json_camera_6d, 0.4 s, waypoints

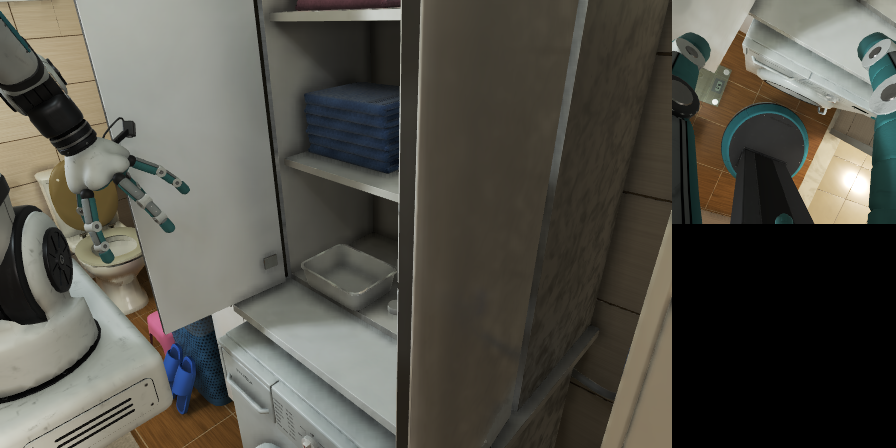R -341 -12 791, 33 73 60, 31 52 -80, 158, tips 0 -90 147, 85 -28 147, 53 73 147, -53 73 147, -85 -28 147. Camera 660, -5 -90 -44
{"arm": {"position": [-0.341, -0.012, 0.791], "rotation": [0.889, -0.455, 0.055, 0.314, 0.516, -0.797], "gripper": 0.158, "thumb": [0.000, -0.090, 0.147], "index": [0.085, -0.028, 0.147], "middle": [0.053, 0.073, 0.147], "ring": [-0.053, 0.073, 0.147], "little": [-0.085, -0.028, 0.147]}}

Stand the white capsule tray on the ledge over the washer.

{"arm": {"position": [-0.336, -0.015, 0.793], "rotation": [0.916, -0.397, -0.050, 0.205, 0.573, -0.793], "gripper": 0.158, "thumb": [0.000, -0.090, 0.147], "index": [0.085, -0.028, 0.147], "middle": [0.053, 0.073, 0.147], "ring": [-0.053, 0.073, 0.147], "little": [-0.085, -0.028, 0.147]}}
